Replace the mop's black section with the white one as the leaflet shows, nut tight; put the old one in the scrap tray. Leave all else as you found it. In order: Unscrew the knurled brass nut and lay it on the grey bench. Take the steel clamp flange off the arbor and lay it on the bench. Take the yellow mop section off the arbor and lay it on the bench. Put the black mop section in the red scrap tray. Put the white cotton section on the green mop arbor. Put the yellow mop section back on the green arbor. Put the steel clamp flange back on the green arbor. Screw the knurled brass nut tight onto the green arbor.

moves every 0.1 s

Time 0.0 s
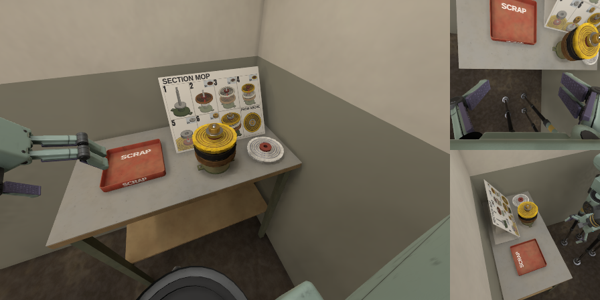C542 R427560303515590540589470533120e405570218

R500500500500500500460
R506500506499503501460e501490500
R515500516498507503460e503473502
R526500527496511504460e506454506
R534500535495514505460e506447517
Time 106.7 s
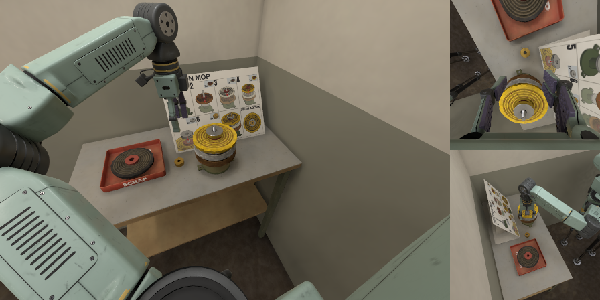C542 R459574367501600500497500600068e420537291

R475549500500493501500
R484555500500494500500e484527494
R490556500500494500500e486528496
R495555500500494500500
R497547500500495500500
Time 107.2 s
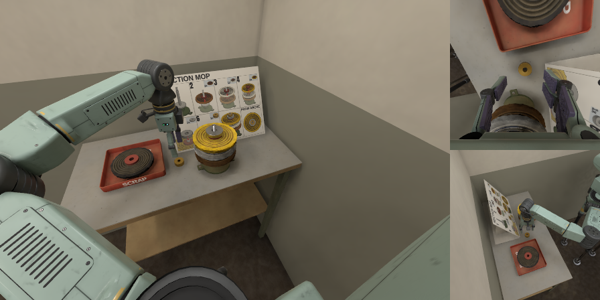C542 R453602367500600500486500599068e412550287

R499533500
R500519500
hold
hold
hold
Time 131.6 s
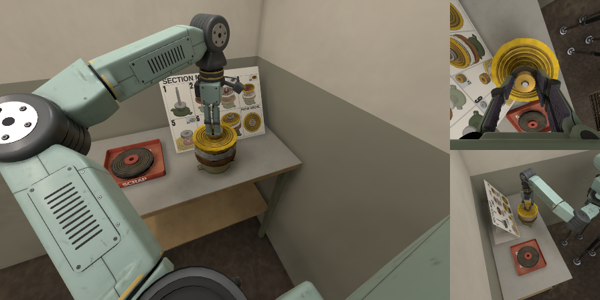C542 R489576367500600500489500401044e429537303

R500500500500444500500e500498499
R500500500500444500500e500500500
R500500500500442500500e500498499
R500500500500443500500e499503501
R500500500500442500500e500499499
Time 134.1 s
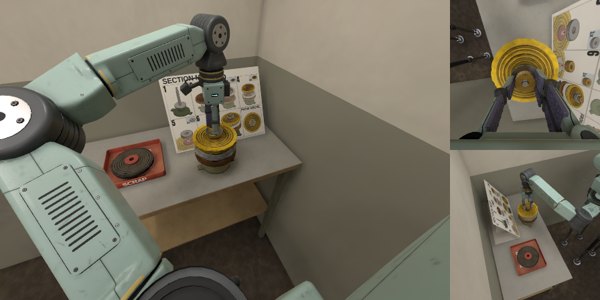C542 R489576367500600500490500599036e429535302

R500500500500557500500
R500500500500557500493
R500500500499557500504
R500500500499557500500e499513507
R500500500500557500500e500506504
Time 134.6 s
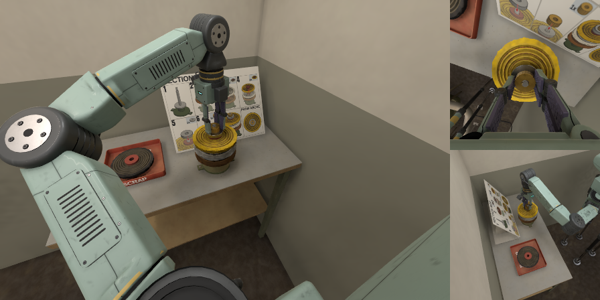C542 R489576367500600500579500561036e428544307

R500500500500558500500e500504503
R500500500500557500500e500500500
R500500500500557500500e501500501
R500500500500558500500e501497499
R500500500500557500500
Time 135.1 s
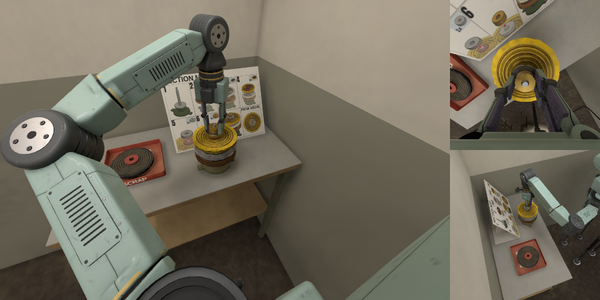C542 R489576367500600500592500462036e428545307

R500500500500556500500e501498500
R500500500500557500500
R500500500500557500500e501496499
R500500500500558500500
R500500500500558500500e501498500
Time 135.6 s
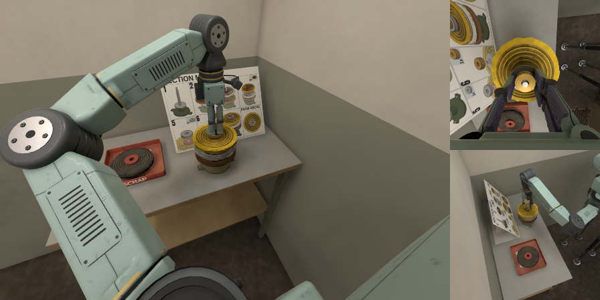C542 R489576367500600500516500401036e428546307

R500500500500557501500e501498500
R500500500500558501500e501496499
R500500500500557500500e500499500
R500500500500556500500e500502501
R500500500500557500500e501500501
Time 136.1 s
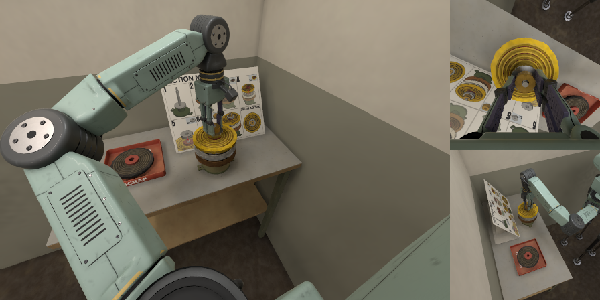C542 R489577367500600500424500435036e428545307

R500500500500557500500e501500501
R500500500500558500500e501497499
R500500500500558500500
R500500500500558500500
R500500500500554500500
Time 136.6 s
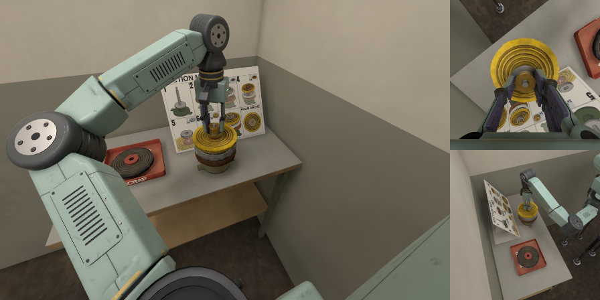C542 R489576367500600500405500532036e428548308

R500500500500534500500
R500500500500513500500
hold
hold
R500500500500497500514
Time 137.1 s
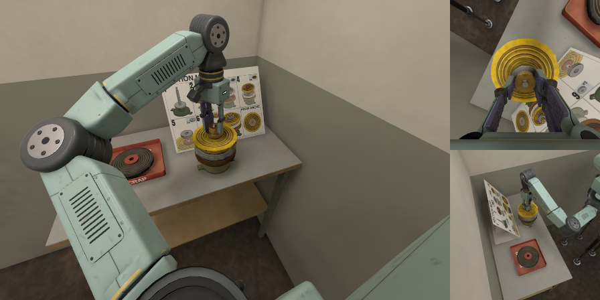C542 R489576367500600500420500559036e428550310

R500500500500492500508
R500500500500475500500e500489495
R500500500500458500500
R500500500500449500500
R500500500500447500500
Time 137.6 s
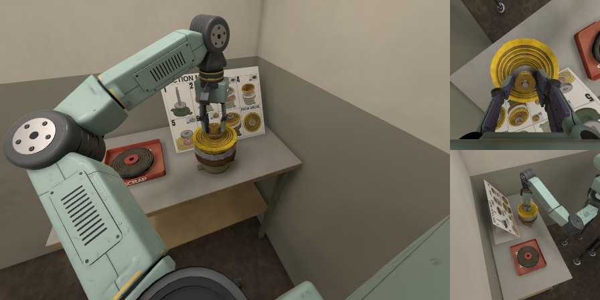C542 R489576367500600500401500510044e428545307

R500500500500448500500
R500499501500447500500
R500500500500446500500
R500500500501447500500e501488493
R500500500501447500500e500494496
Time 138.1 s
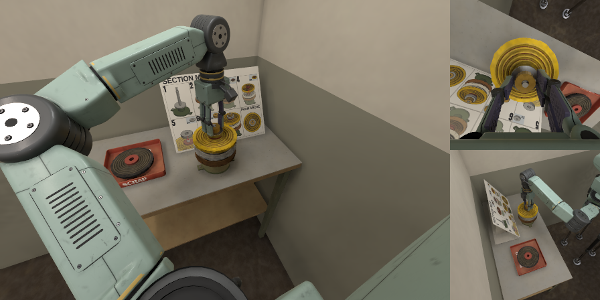C542 R489577367500600500434500425044e429537303

R499500500500447500500e499500499
R499500500500447499500e500500500
R500500500500447500500e501496498
R500500500500447500500e500499499
R500500500500446500500e500499499
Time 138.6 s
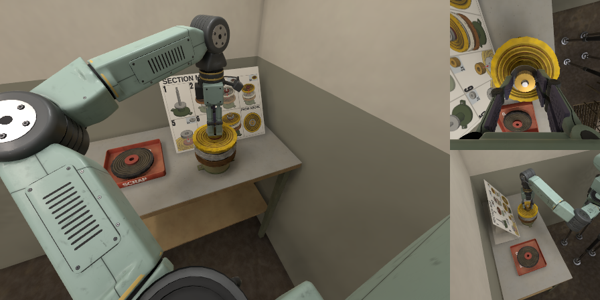C542 R489577367500600500524500403044e429536303

R500500500500447500500e499501500
R500499500500447500500e500499499
R500500500500448500500e500502501
R500500500500446500500e500499499
R500500500500447500500e500501501
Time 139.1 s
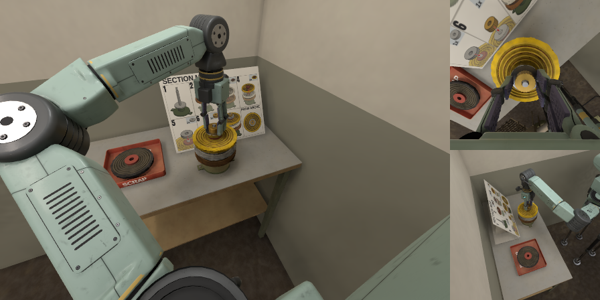C542 R489576367500600500589500455044e429536303

R500500500500451500500
R500500500500469500500
hold
R500500500500498500500
hold
